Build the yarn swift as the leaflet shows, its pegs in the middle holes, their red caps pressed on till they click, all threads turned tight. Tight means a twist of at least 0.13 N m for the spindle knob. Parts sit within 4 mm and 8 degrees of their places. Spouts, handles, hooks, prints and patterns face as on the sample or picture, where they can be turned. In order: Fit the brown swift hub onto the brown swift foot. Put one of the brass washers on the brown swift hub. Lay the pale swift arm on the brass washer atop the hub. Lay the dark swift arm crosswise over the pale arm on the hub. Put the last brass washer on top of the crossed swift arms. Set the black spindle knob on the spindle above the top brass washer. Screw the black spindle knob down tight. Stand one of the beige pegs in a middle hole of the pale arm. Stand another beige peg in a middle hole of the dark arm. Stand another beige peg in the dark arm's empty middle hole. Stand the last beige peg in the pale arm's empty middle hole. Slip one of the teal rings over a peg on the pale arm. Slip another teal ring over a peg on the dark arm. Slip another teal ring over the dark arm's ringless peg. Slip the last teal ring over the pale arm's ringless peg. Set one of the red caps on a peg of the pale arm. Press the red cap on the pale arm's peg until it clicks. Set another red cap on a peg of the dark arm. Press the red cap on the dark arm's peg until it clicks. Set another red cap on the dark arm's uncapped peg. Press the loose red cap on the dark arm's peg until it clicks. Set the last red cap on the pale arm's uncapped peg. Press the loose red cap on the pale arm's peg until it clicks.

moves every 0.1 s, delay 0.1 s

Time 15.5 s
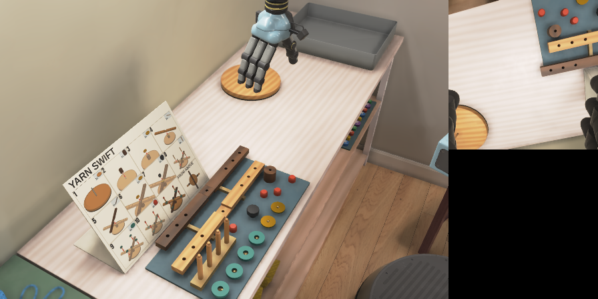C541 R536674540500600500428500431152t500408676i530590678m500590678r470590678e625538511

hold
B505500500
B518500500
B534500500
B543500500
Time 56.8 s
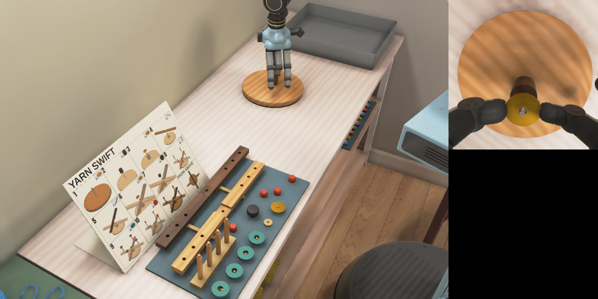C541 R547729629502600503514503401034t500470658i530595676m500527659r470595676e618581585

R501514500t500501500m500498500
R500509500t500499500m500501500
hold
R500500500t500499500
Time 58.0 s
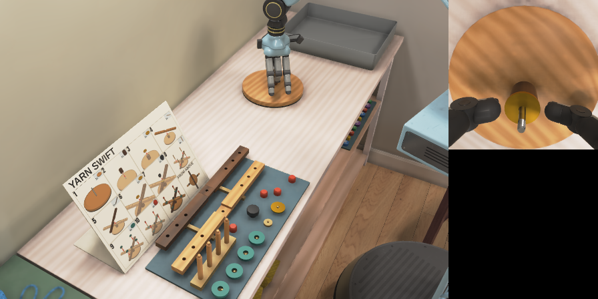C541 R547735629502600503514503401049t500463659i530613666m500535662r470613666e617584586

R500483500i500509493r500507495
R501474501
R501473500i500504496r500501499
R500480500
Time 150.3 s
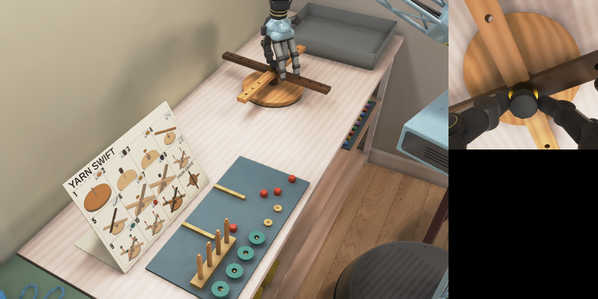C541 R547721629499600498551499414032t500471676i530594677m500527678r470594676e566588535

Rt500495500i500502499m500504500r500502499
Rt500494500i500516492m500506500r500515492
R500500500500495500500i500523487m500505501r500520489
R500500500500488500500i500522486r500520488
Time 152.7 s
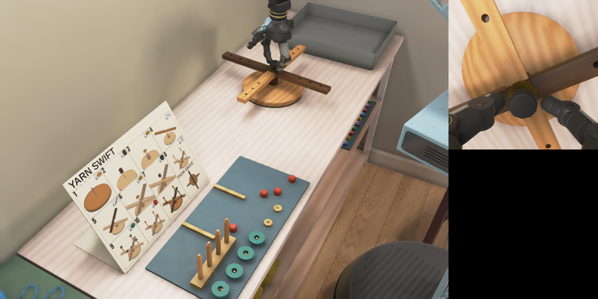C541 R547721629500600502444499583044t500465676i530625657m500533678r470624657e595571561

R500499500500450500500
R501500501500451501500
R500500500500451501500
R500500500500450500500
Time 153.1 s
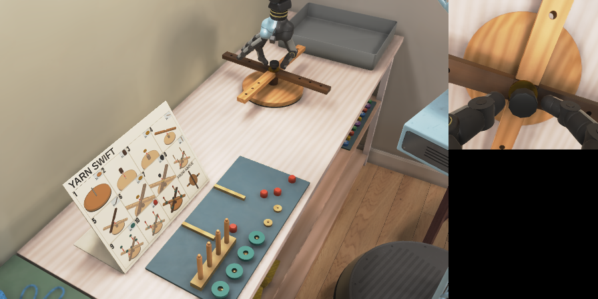C541 R547721629499600501402499522044t500465676i530625657m500533678r470624657e604571568

R500500500500450500500
R500500500500450500500
R500500500500450500500
R500500500500451500500
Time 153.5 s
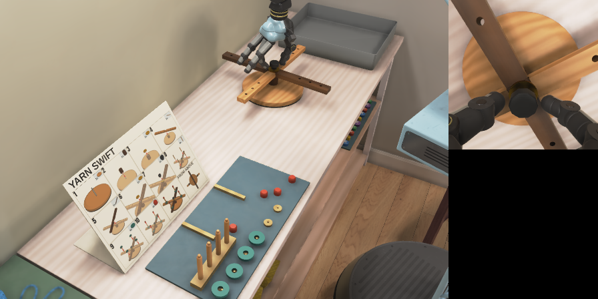C541 R547721629498600500414499449044t500465676i530625657m500533678r470624657e613572576

R500500500500451501500
R500500500500450501500
R500500499500451500500
R500500499500453500500
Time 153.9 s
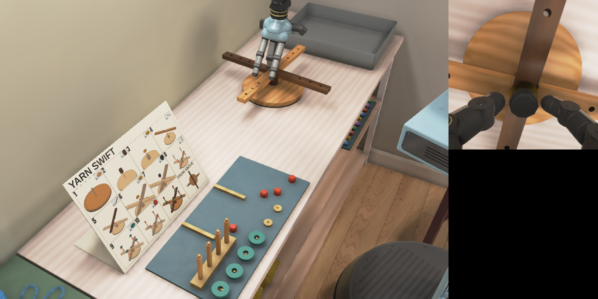C541 R547721629498600499471499404044t500465676i530625657m500533678r470624657e622576583

R500500500500457500500
R501500500500463500500t500501500m500499500
R500500500500472500500t500505500m500495500
R499500500500481501500t500508500m500492500
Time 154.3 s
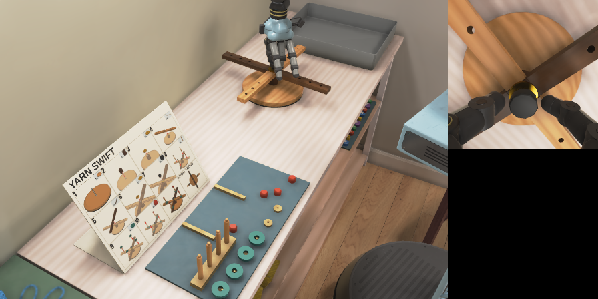C541 R547721629500600498534498406044t500465676i530625657m500533678r470624657e628580589

R500500499500490500500t500510500m500490500
Rt500505499i500498502m500493498r500499501
R500500500500500500500t500509497i500493506m500483494r500496504
Rt500517493m500473488r500493506
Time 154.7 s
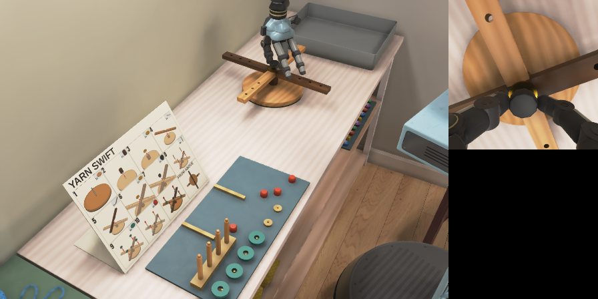C541 R547721629500600498551498414031t500472676i530625657m500526679r470624657e629581590

Rt500519492i500492506m500471487r500492506
R500499500500506500500t500520493i500492506m500469487r500492506
R500499500500513500500i500492506r500492506
R500499500500523500500i500492505r500492505
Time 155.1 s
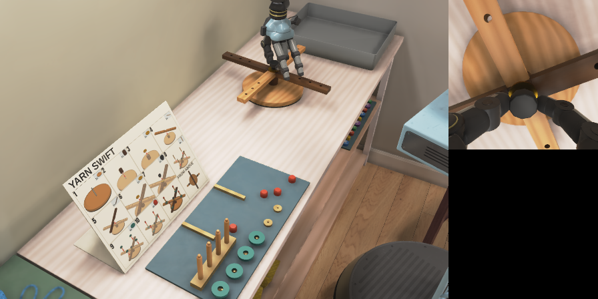C541 R547722629500600498548498413028t500473675i530616664m500525677r470616664e629581590

R500499500500531500500i500492505r500492505
R500499500500539500500i500492505r500492505
R500499500500545500500i500492505r500492505
R500499500500542500500i500492505r500492505
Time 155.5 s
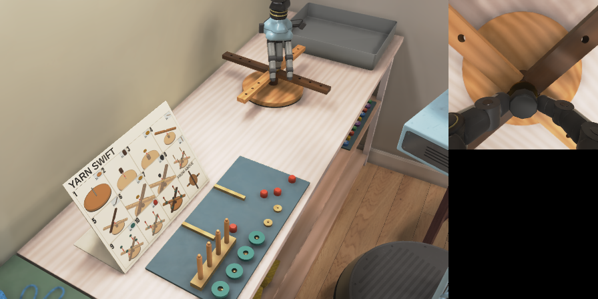C541 R547722629499600498506498400028t500473675i530606670m500525677r470607670e625578586

R500499500500536500500i500493503r500491504
R500499500500529500500
R500499500500525500500
R500499500500523500500i500498501r500498501
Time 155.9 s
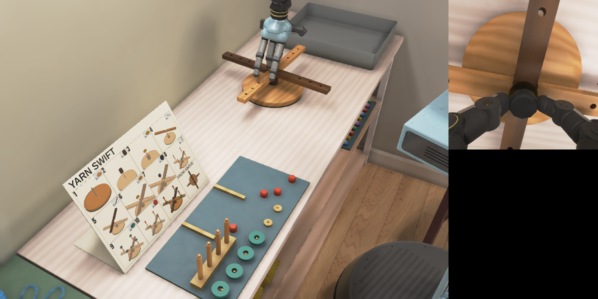C541 R547721629498600499453498412028t500473675i530597675m500525677r470596675e619575581

R500499500500522500500
R500499500500522500500
R500500500500522500500
R500500500500523500500
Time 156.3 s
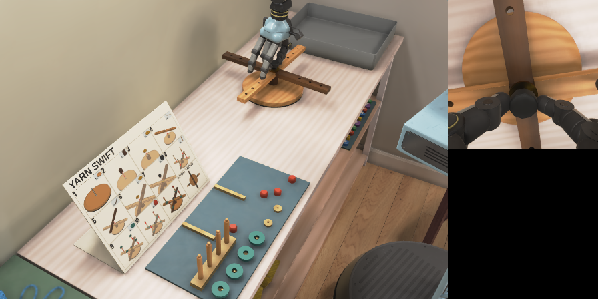C541 R547721629498600500426498433028t500473675i530595676m500525677r470594676e616573578

R500499500499523500500
R500500500499522500500
R500500500500522500500
R500499500500522499500
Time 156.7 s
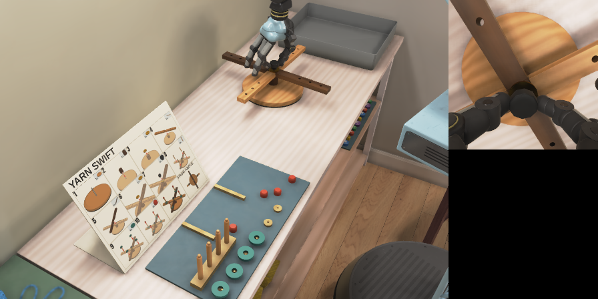C541 R547722629498600500408498462028t500473675i530595676m500525677r470594676e612572575

R500500501500523500500
R500500501500523500500
R500500500500522500500
R500500500500522500500
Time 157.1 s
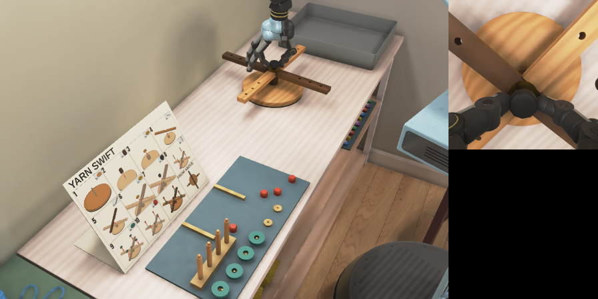C541 R547721629498600501400498495028t500473675i530595676m500525677r470594676e608571571

R500500501500523500500
R500500501500523500500
R500500501500522500500
R500500500500522500500
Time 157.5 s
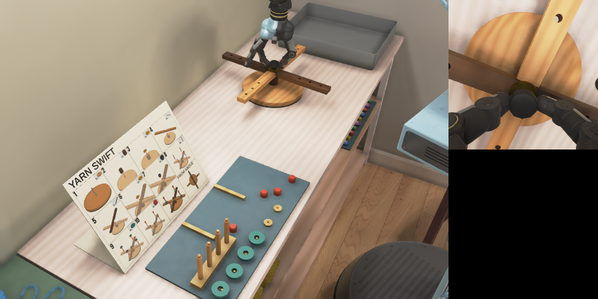C541 R547721629499600501404498529028t500473675i530595676m500525677r470594676e604571568

R500500501500523500500
R500500501500523500500
R500500501500522500500
R500500501500522500500
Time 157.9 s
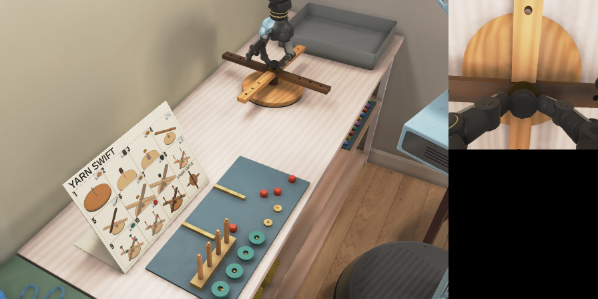C541 R547721629499600501419499559028t500473675i530595676m500525677r470594676e600571565

R500500501500522500500
R500500501500523500500
R500500501500523500500
R501500501500522500500
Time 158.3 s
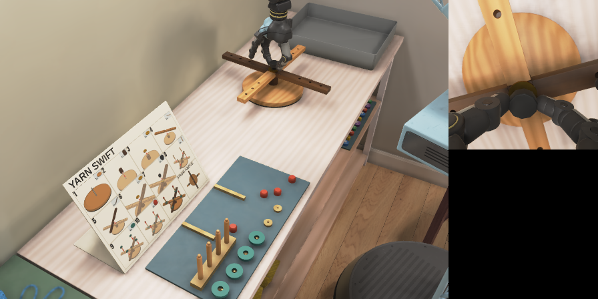C541 R547721629500600501443499582028t500473675i530595676m500524677r470594676e596571561

R501500500500522499500
R501500500500523499500
R500500501500523500500
R501500501500522500500
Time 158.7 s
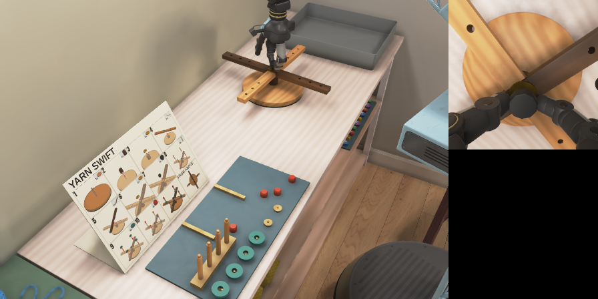C541 R547721629501600501474499597028t500473675i530595676m500524677r470594676e592572558

R501500500500522500500
R501500500500523500500
R501500500500523500500
R501500500500522499500
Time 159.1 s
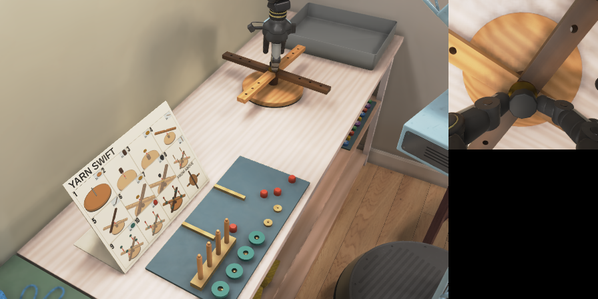C541 R547721629501600501508499600028t500473675i530595676m500524677r470594676e588573555

R501500501500522499500
R501500500500522500500
R501500500500523500500
R501501500500523500500
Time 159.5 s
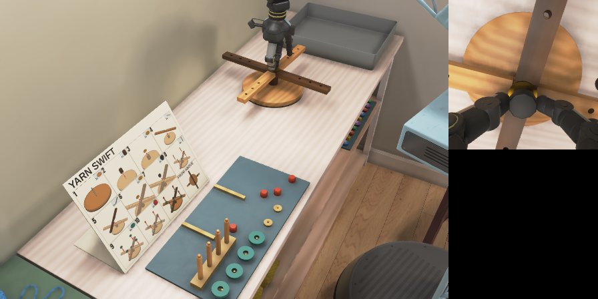C541 R547721629501600501541499591028t500473675i530595676m500524677r470594676e585574552

R501501500500522500500
R501500500500515500500
hold
hold
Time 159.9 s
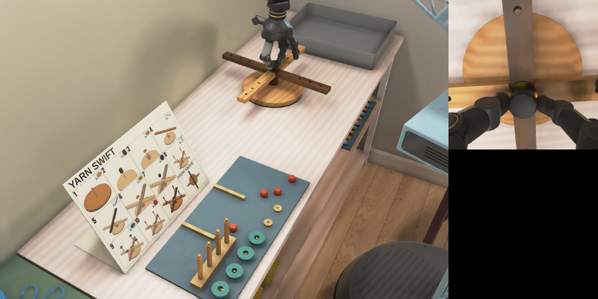C541 R547721629501600500566499575028t500473675i530595676m500524677r470594676e582576549

R501500500500509500500
R501500500500518500500
R501501500500522500500
R501501500500523500500
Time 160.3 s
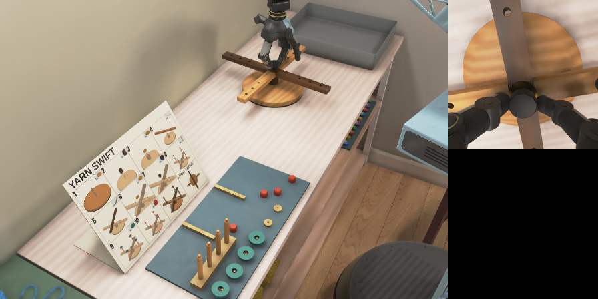C541 R547721629501600500576499565028t500473675i530595676m500524677r470594676e580576548

R501500500500523499500t500521492m500471488
R501501500500523499500
R501501500500523500500
R501500500500522500500e491507493
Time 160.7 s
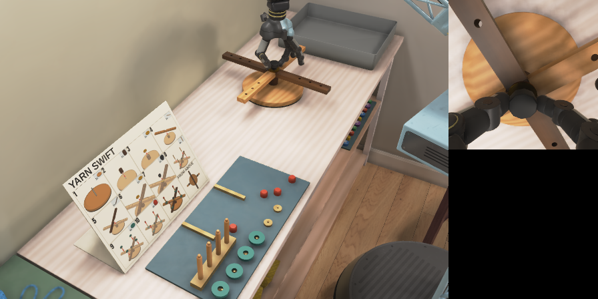C541 R547721629502600500593499536028t500473675i530595676m500524677r470594676e577578545

R501501501500522500500
R501501500500523500500
R501501500500523500500
R501501500500523500500
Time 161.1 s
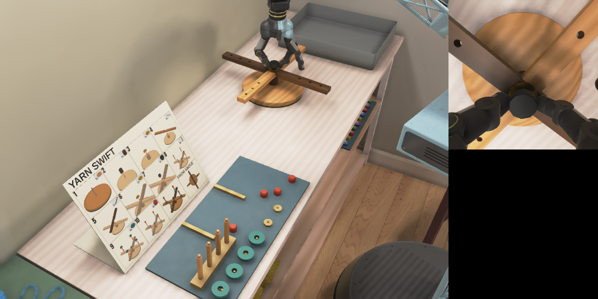C541 R547721629501600499600499502028t500473675i530595676m500524677r470594676e574581542

R501501500500523500500
R501501501499522500500
R501501501499522499500
R501501500500523499500
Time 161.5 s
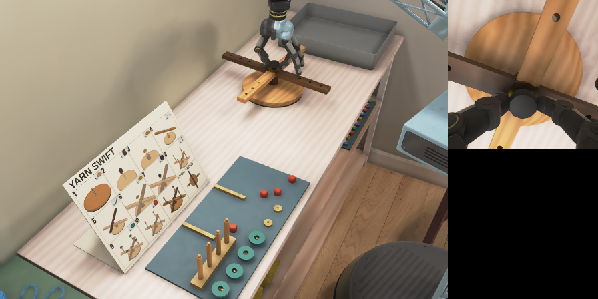C541 R547721629500600498595499469028t500473675i530595676m500524677r470594676e571583540

R501501500500523500500
R501501500500523500500
R501501501500522500500
R501501500500522500500t500516495m500477492
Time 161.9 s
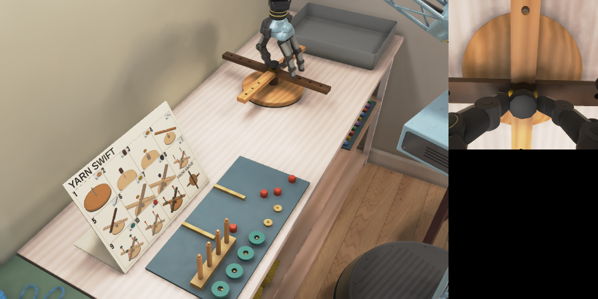C541 R547721629500600498579499438028t500473675i530595676m500524677r470594676e568585538

R501501500500523500500t500505499m500492498
R501501500500521500500t500499500m500499500e492508493
R501501500500513500500m500501500
Rt500499500
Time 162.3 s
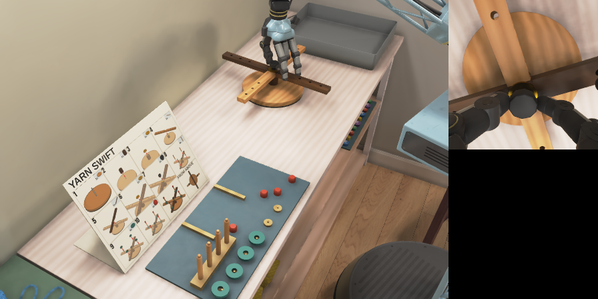C541 R547721629499600498555499416030t500472676i530595676m500526678r470594676e566588536

hold
Rt500497500m500502500
R500500500t500495500i500510495m500506500r500510495
R500500500500498500500t500494500i500519490m500506500r500517491
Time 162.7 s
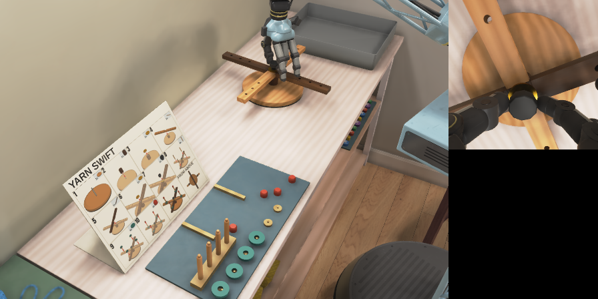C541 R547722629499600498551499414033t500470676i530595676m500527678r470594676e565588535

R500500500500493500500t500496500i500523486m500504500r500517491
R500499500500485500500t500499500i500515490r500516489
R500499500500475500500i500511491r500514489
R500500500500467500500i500505496r500512491
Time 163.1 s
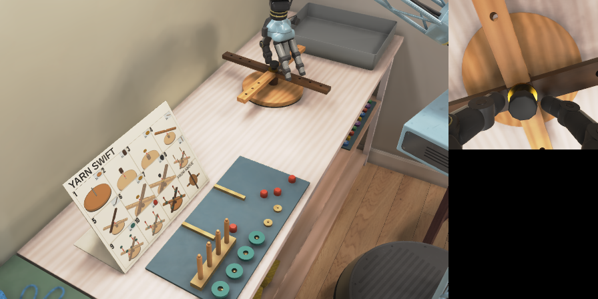C541 R547722629500600498561499420044t500465676i530617664m500532678r470612667e566588536

R500500500500460500500i500505496
R500500500500456500500i500504496
R500499500500454500500i500503497
R500500500500452500500i500503497
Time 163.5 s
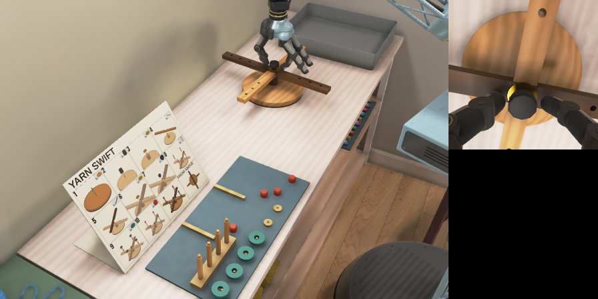C541 R547722629501600498594498466043t500466676i530622659m500532678r470624657e570584540

R500500500500452500500i500505496
R500499500500452501500
R500499500500452501500i500503497r500500499
R500499500501452501500
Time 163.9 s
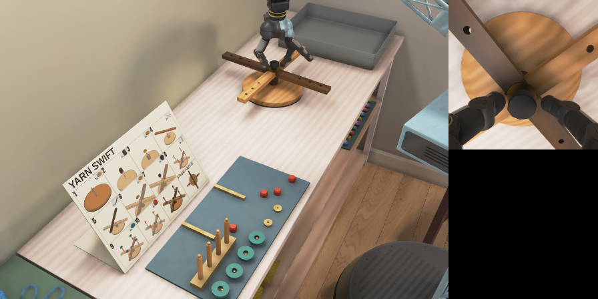C541 R547722629502600499593499536043t500466676i530624657m500532678r470624657e577579546

R500500500501452500500r500501499e514492511
R501500500500451500500
R501500500500450500500
R501500500500450500500
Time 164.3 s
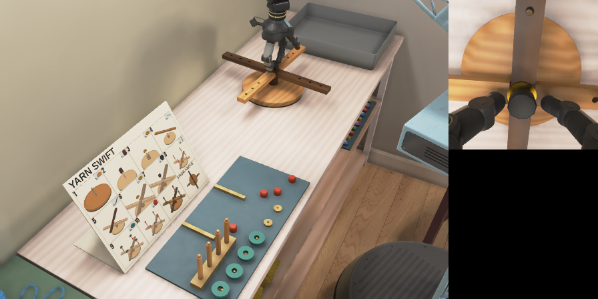C541 R547722629502600501545498589043t500466676i530625656m500532678r470625656e584575551

R499499500500450500500
R499499500500449500500
R500500500500449500500
R501500500500450500500
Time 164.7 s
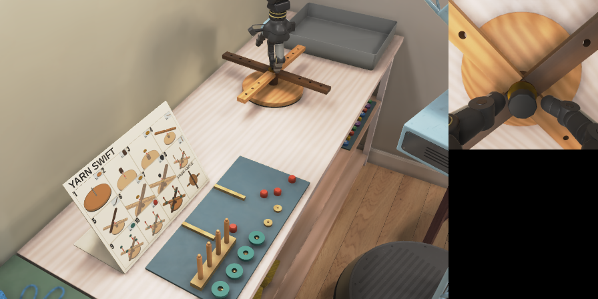C541 R547722629501600502471498596043t500466676i530625656m500532678r470625657e592572558

R500499500500455500500
R500499500499462501500
R500500500499471501500t500504500m500496500
R500500500500480500500t500508500m500493500
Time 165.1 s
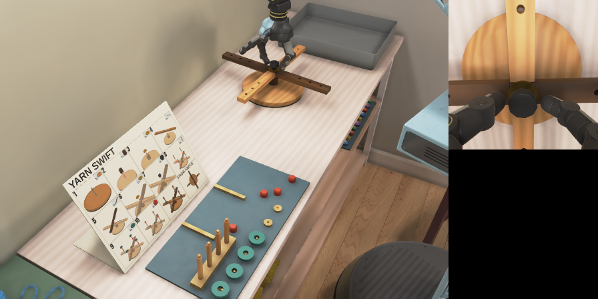C541 R547722629499600502418499557043t500466676i530625656m500532678r470625657e600571565

R500500500500489500500t500510500m500490500
R500500500500496500500t500504499i500498501m500494499r500499501
Rt500509497i500493506m500486495r500494505
Rt500516494i500493506m500475490r500493506
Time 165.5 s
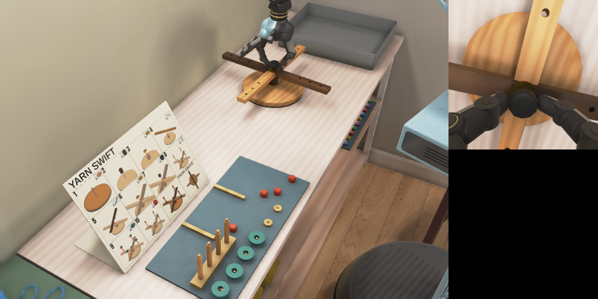C541 R547722629499600501408499539031t500472676i530624657m500526678r470625657e602571567

Rt500520492i500492506m500471487r500493506
R500499500500503500500t500521492i500492506m500470487r500492506
R500499500500507500500i500492506r500492506
R500499500500511500500t500520493i500492505r500492506
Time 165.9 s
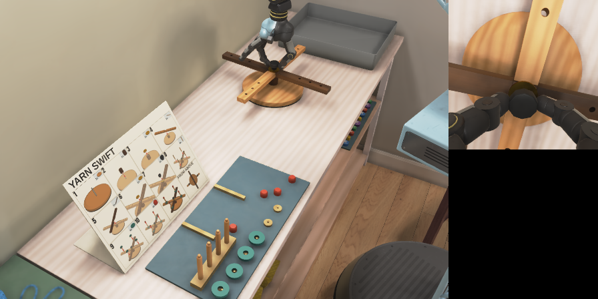C541 R547722629499600501409499541028t500473675i530615664m500524677r470617664e602571567

R500499500500514500500i500492505r500492505
R500499500500517500500i500492505r500492505
R500499500500521500500i500492505r500493504
R500499500500523500500i500492504r500492504
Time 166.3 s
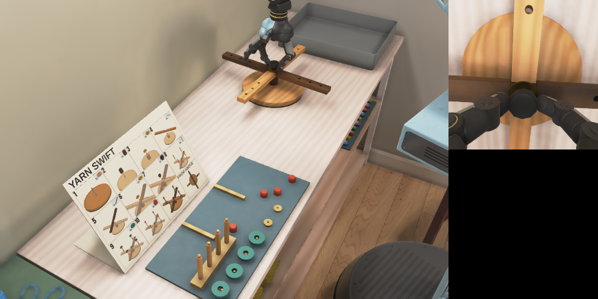C541 R547722629499600501419499558028t500473675i530606670m500524677r470607670e600571565

R500499500500523500500i500492504
R500499500500523500500t500518494i500494503m500473490r500494503
R500499500500523500500t500520493i500496502m500470488r500494502
R500500500500493500500r500495502
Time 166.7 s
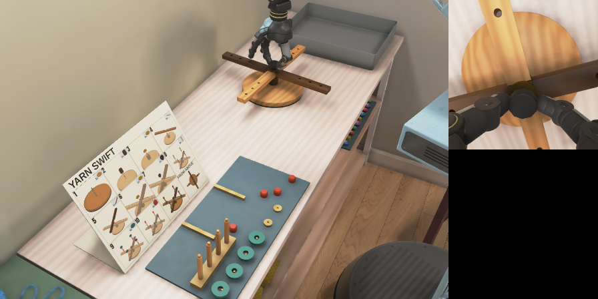C541 R547722629500600502443499582028t500473675i530597675m500524677r470599674e596571562

hold
hold
hold
hold
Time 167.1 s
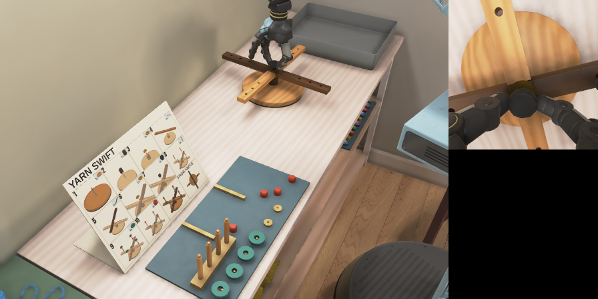C541 R547722630500600502438498578028t500473675i530595676m500524677r470594676e597571562

R500500500500502500500
R500500499500505500500
R500500499500506500500
R500500500500506500500
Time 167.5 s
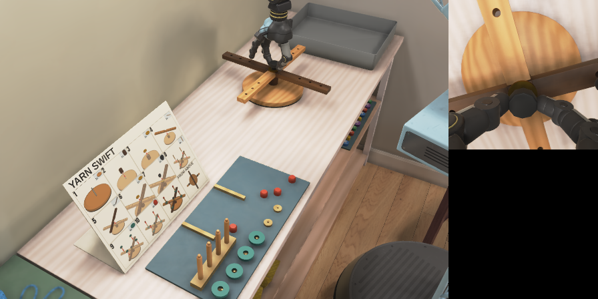C541 R547722629500600502441498581028t500473675i530595676m500524677r470594676e596571562

R500500500500507500500
R500500500500507500500
hold
hold
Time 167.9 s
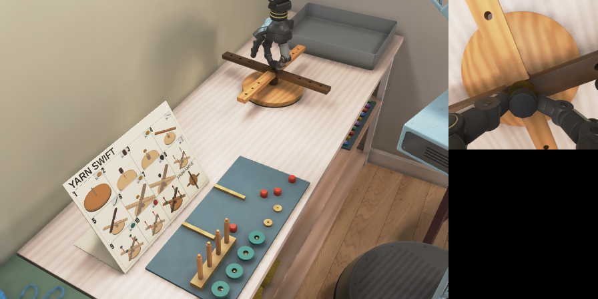C541 R547722629500600502449498586028t500473675i530595676m500524677r470594676e595571561

R500499500t500516495m500477492
Rt500505499m500492498
Rt500499500m500500501
Rm500501500
Rt500499499
R500499499m500500499
R500496500t500498499m500502499
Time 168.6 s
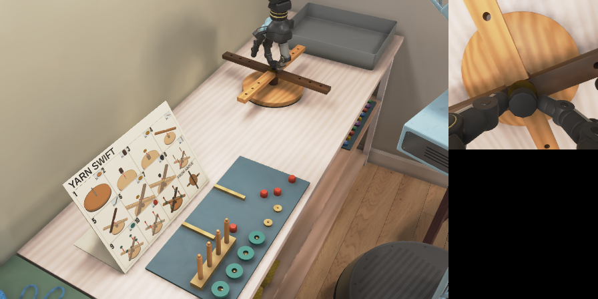C541 R547722629500600502450498586033t500470676i530595676m500526678r470594676e595571561

R500493500t500493500i500510495m500507499r500510495
R500488500i500519490m500508500r500517491
R500484500t500495501i500523486m500506501r500517491
R500486500r500516490
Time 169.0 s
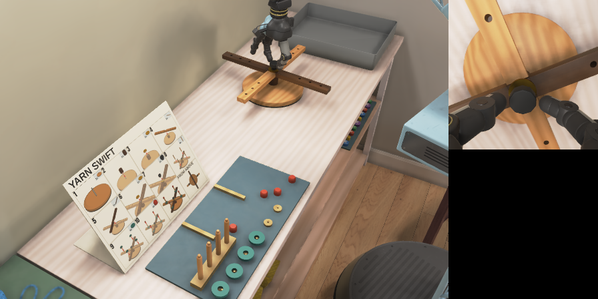C541 R547719629500600502450498586042t500466675i530604672m500532677r470602672e596569560

R500491500i500510491r500514490
R500496500i500509492r500511491
Ri500508493r500507494
hold
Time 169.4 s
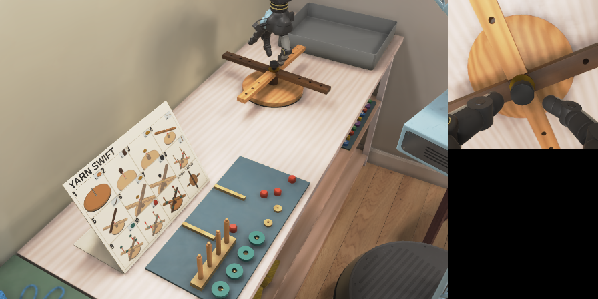C541 R547714629500600502450498586048t500463676i530618663m500534678r470621661e597567558

Rr500502498
Ri500505496
Rr500501499
Ri500503497
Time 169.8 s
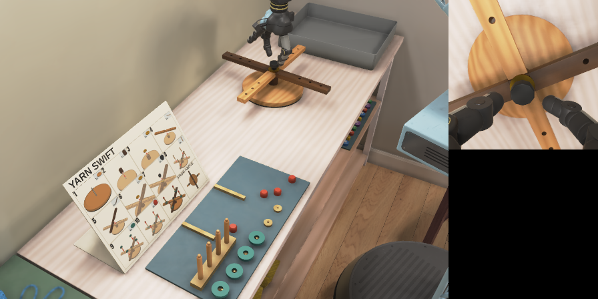C541 R547714629500600502450498587048t500463676i530623658m500534678r470624657e597567558

Ri500501499
R500499500t500502500m500498500
R500493499t500505500m500495500
R500486497t500508500m500492500
R498477489t500505500m500495500
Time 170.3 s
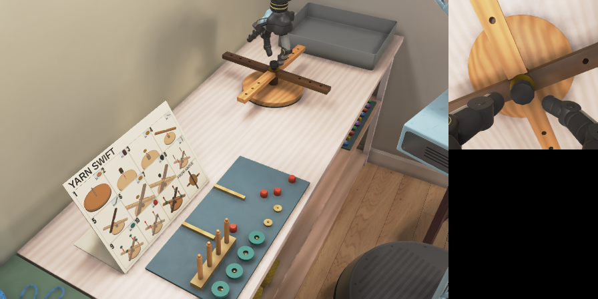C541 R547713629500600502450498587045t500465676i530625656m500533678r470624657e597566558

R495473479t500505500m500495500
R491479464t500505500m500496500
R488491452t500505499i500498502m500492498r500498502
R486499447t500501500i500499500m500499500r500501500
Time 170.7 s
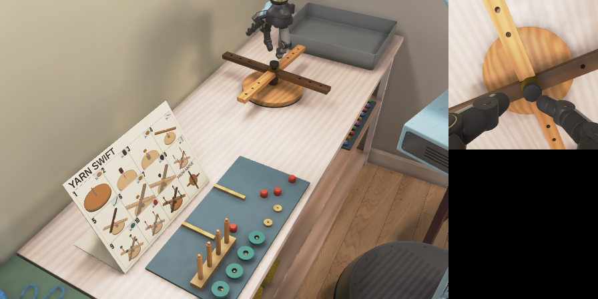C541 R545704620499600502450498587031t500471676i530625656m500526678r470624657e599558550

R487500446t500502500m500497500
R487500447t500508498i500497503m500489497r500496504
R487501447t500500501i500502499m500500501r500499500
R486501447t500499501m500503501
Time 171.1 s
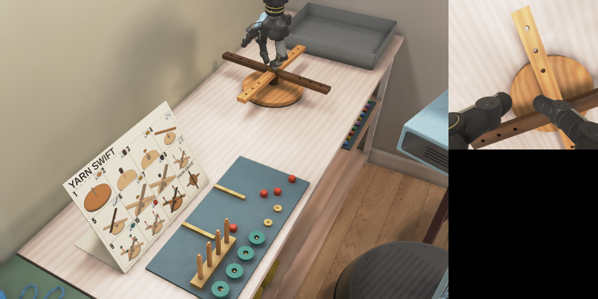C541 R540704597500600502450498587022t500475675i530624657m500520677r470623658e597552537

R487501446499499499500t500497501i500501499r500504496
R487501446
R487501446r500505496
R487501447499500500500r500505496
